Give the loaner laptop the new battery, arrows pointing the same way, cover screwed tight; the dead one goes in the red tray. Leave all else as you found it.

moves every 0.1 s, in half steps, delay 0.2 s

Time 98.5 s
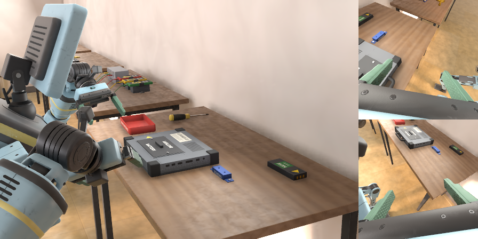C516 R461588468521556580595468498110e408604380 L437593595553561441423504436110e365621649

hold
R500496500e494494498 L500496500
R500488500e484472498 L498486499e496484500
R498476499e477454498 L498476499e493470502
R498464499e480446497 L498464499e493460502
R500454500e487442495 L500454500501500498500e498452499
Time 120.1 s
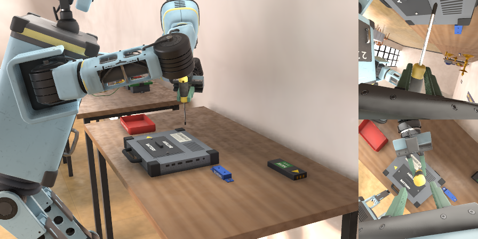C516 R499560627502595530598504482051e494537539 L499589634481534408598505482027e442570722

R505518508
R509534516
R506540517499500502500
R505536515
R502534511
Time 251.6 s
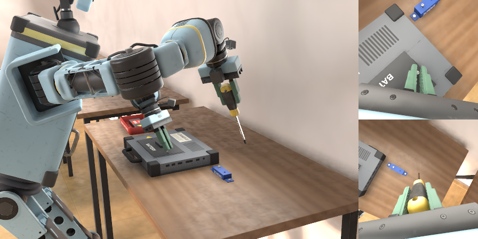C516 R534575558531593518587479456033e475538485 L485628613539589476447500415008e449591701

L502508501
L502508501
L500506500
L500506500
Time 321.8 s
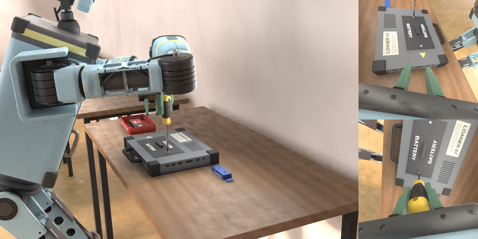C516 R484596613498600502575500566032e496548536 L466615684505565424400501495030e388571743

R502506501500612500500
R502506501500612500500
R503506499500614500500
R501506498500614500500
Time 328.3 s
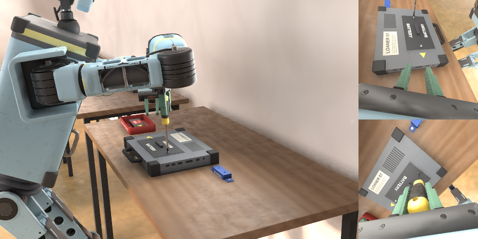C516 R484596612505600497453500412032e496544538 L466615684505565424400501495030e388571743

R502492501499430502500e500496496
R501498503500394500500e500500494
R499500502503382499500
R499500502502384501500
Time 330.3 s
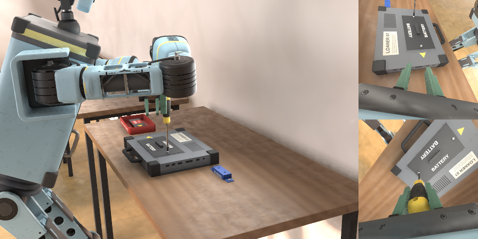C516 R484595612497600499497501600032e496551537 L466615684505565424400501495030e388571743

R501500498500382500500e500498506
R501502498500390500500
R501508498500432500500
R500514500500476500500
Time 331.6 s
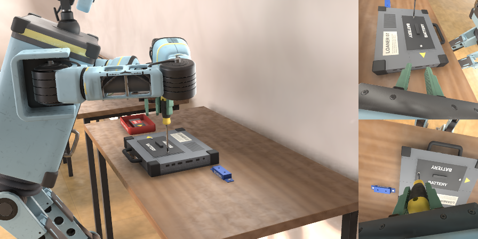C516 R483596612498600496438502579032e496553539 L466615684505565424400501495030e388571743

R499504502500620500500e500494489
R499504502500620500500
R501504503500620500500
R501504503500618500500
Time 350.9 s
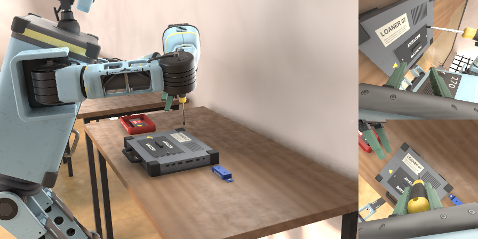C516 R500582634502594533598504481032e496549541 L482601667479556420499418443052e420577734

L529476468504466557500
L530474466504468557500
L531476469506468558500
L531474469506468558500
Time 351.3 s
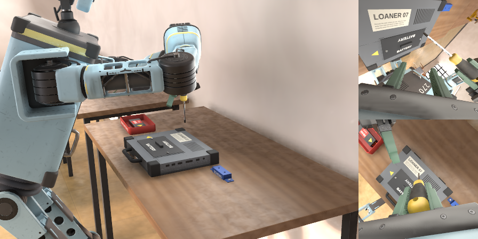C516 R500581634502594534598504483032e496549541 L487596661477551417541428445052e426576731

L530474471504470557500
L528476470502470556500
L529476473504470559500
L529476474504470557500
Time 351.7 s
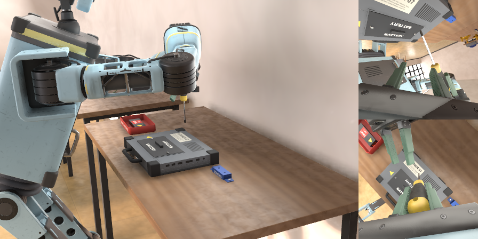C516 R500581634502594534598504483032e496549541 L494590654476543413578456456052e434574727

L525480477503472550500
L520484480502476541500
L514488486501484530500
L510492491501490520500
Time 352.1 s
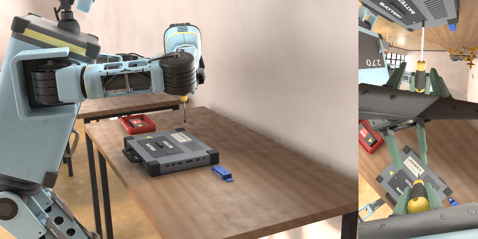C516 R500581634502594534598504483032e496549541 L500586649479536409597492475052e438572724

L506496496501494509500
L503498499501498503500
L500500500
hold
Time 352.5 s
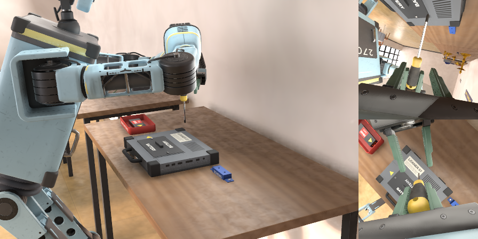C516 R500581634502594534598504483032e496549541 L502584647481534408598505482052e440571724

L499502497
L495502485
L490504471
L487506465
L491510467500498500500
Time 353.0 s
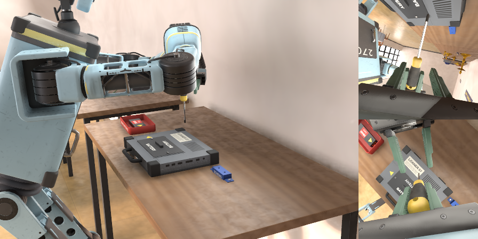C516 R500581634502594534598504483032e496549541 L501584646481535408598505482052e440571723

R500500500 L492510469
L493510472
L494508476
L495508479
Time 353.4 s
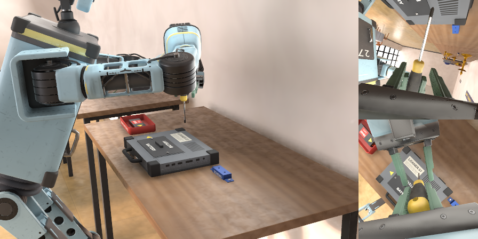C516 R500581634502594534598504483032e496549541 L499586638482535408598505483052e440573723

hold
L500502496
hold
L500500500500500500460
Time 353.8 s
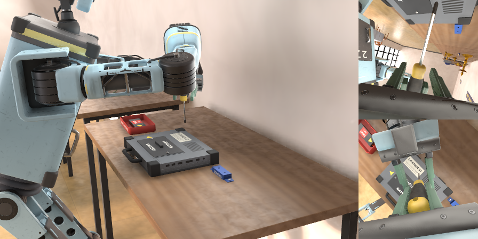C516 R500582634502594534598504483032e496549541 L498588634482535408598505483052e441574722

L500500500500500500460
L500500500500500500460
L500500500500500500464
hold
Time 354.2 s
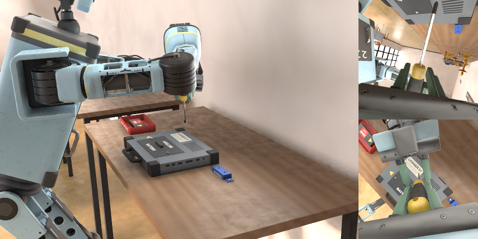C516 R500582634502594534598504483032e496549541 L498588634482535408598505483028e441574722

hold
hold
hold
R500500500500500500520
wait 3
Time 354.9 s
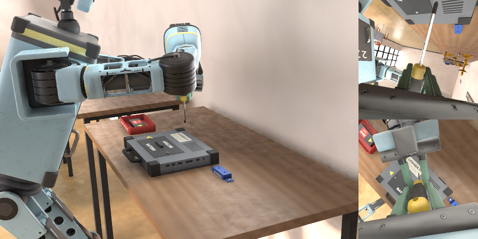C516 R500582634502594534598504483044e496549541 L498588634482535408598505483026e441574722

R500490496
R500474489
R499458485 L500498500
R499448480
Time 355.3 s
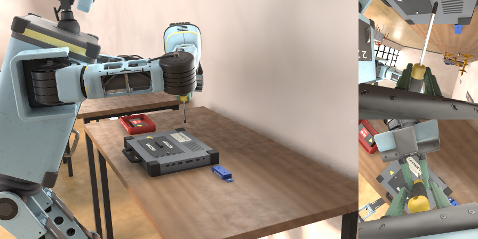C516 R500579633502594534598504483052e496548540 L498588634482535408598505483026e441574722

R499442480
R499440480
R499440480 L500504513501502496500
R500440483 L500514534507508494500
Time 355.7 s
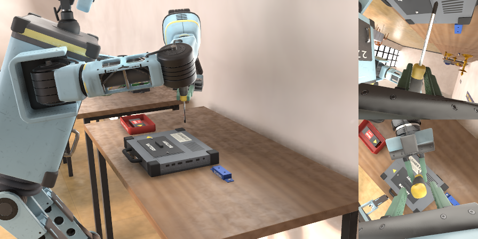C516 R499567629502594534598504483052e495542538 L498588634482535408598505483026e441574722

R500448487498500499500 L500526564512512490500
R501462492 L498536591519516484500
R500476496 L499544613522520481500
L498546619525522479500
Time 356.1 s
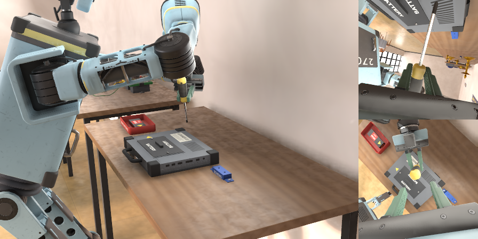C516 R499556626502594534598504482052e495537537 L498592644479542412597500476026e440573723

R500498500 L499548621525522479500e488476515
L499550621527522480500
L499552621527522478500
L499554621528524476500
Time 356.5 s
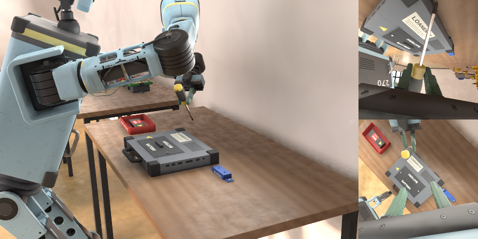C516 R499554626502594533598504482052e494535538 L498603673473563427591491459026e437568727

L501554622528526476500
L503554623529528474500
L503554625529528473500
L503554625532528471500
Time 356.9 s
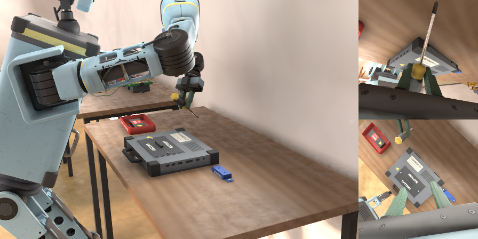C516 R499554626502594533598504482052e494535538 L498613696473578443581486443026e435567728

L504552625532530471500
L504548627534530472500
L506544626533530474500
L506542626531530473500
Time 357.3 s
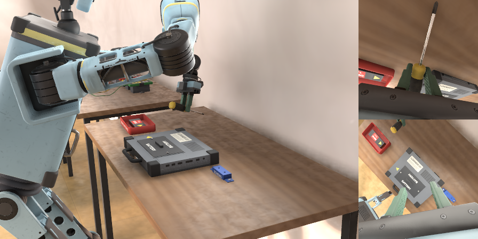C516 R499554626502594533598504482052e494535538 L498624723481593468564487424026e433566730

L507540618529526474500
L506536603527522480500
L505530577521518484500
L503526548512510490500
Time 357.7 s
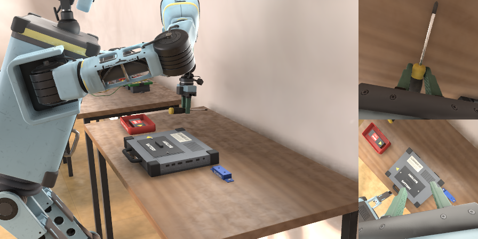C516 R499554626502594533598504482052e494535538 L499634752495600494543497410026e429567733

L504520525507504494500
L503510510
hold
hold
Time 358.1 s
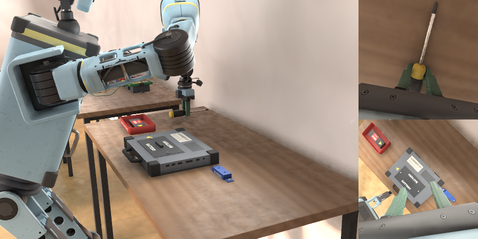C516 R499554626502594533598504482052e494535538 L499638758500600500539500408026e428568733

hold
L500504500
L500508500
L498510499
L498510499
L498510499
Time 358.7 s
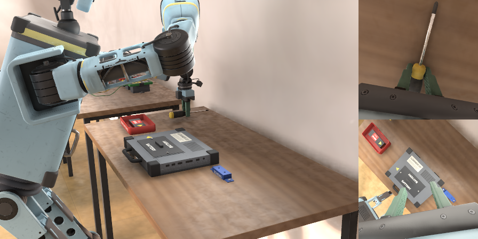C516 R499554626502594533598504482052e494535538 L499639759500600500539500408026e428568732

L500510500
L500510500
L500508500
L500508500
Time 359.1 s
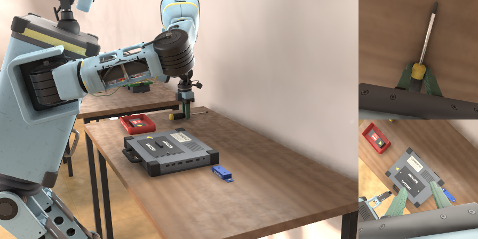C516 R499554626502594533598504482052e494535538 L499641759500600500539500408026e428570732

L500508500
L500500500
hold
hold
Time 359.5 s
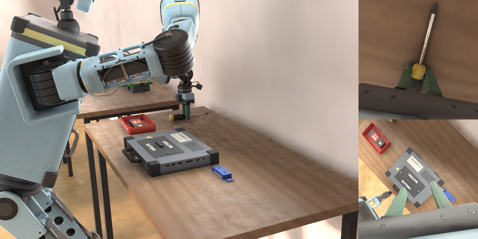C516 R499554626502594533598504482052e494535538 L499642759500600500539500408026e429570732

hold
hold
hold
L500500500500500500526
hold
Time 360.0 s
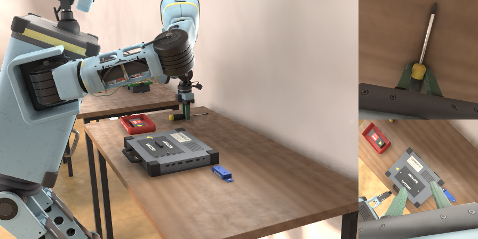C516 R499554626502594533598504482052e494535538 L499642758500600500539500408026e429570732

hold
hold
L500494500
L500474500
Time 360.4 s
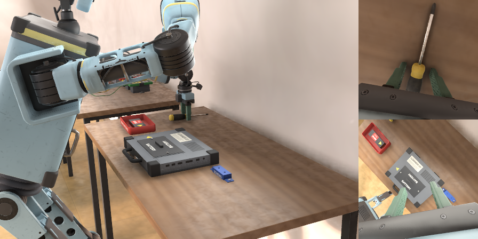C516 R499554626502594533598504482052e494535538 L499642758500600500539500408052e429570732

L500452500
L500438500
L502430501
L502420501
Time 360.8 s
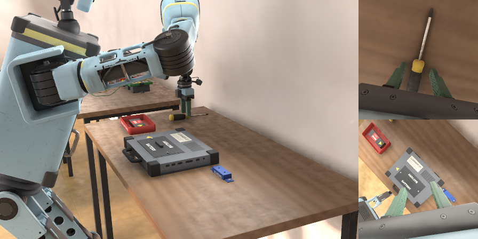C516 R499554626502594533598504482052e494535538 L499635758500600500539500408052e427568733

L500418500
L500436500
L500460500
L500482500
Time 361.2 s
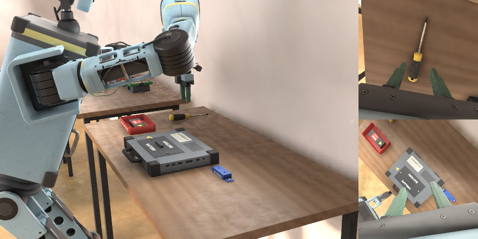C516 R499554626502594533598504482052e494535538 L499617759501600500539500408052e425560736

L500494500
hold
hold
hold
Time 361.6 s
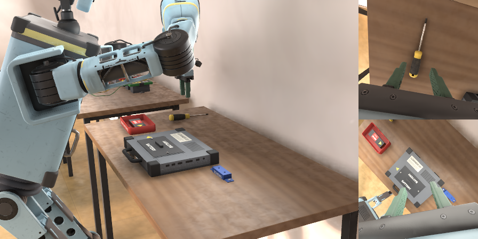C516 R499554626502594533598504482052e494535538 L499614758500600500539500408052e425559736

hold
hold
hold
hold
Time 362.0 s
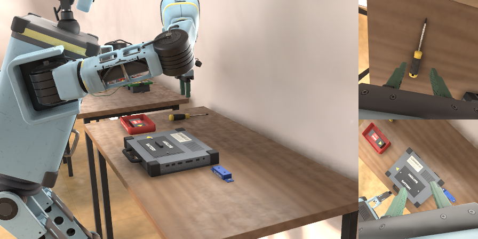C516 R499554626502594533598504482052e494535538 L499614758500600500539500408052e425559736

hold
hold
hold
hold
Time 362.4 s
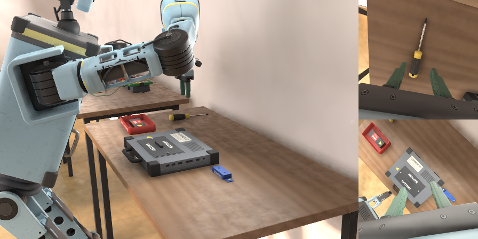C516 R499554626502594533598504482052e494535538 L499614758500600500539500408052e425559736

done
